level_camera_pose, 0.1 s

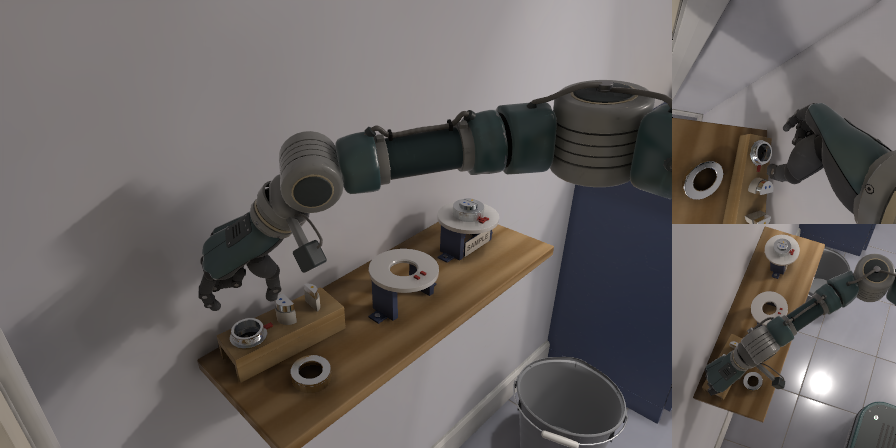R -156 430 563, -6 95 29, -98 0 -19, 40, tips 15 9 124, 15 84 125, 6 44 75, -10 40 66, -21 39 60. Camera 573, -3 50 87, 100 7 0
R461608391494595529402500481040t500500500i500500500m500500500r500500500l500500500

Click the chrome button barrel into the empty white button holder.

R461609392l500501500
